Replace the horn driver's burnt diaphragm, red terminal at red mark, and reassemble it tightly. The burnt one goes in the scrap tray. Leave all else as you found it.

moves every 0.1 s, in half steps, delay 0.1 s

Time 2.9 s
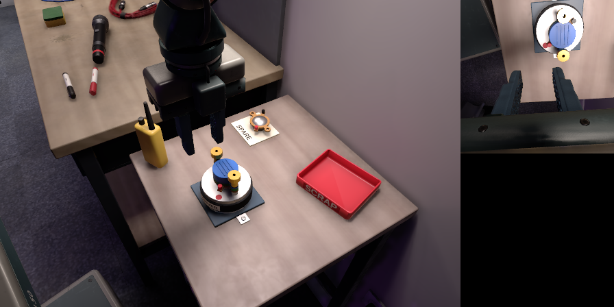C546 R491580335500600500590500543034e421476305

R529518514500596500500
R529520514500596500500
R527522511500588500500
R523528511500576500500
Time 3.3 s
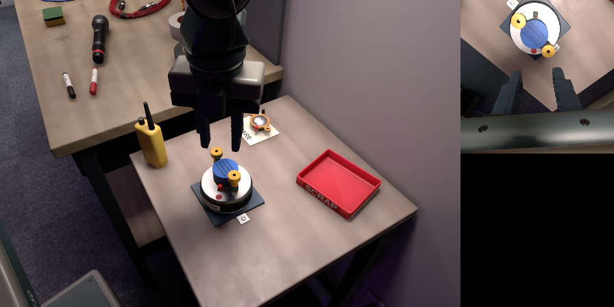C546 R497583338500600500597500474034e426479311

R515530508500552498500
R507528505500528498500
R502518500
hold
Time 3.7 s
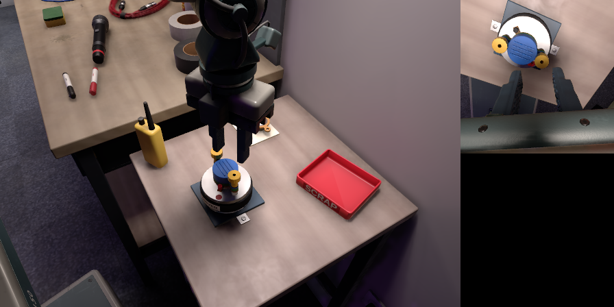C546 R500589339500600500583500444034e430482316

hold
hold
R502516498
R502532496
R505546495
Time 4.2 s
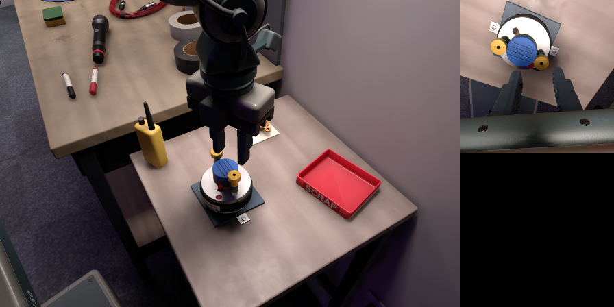C546 R500591339500600500583500444034e431482316

R505548493
R503542494
R500528500
R500512500
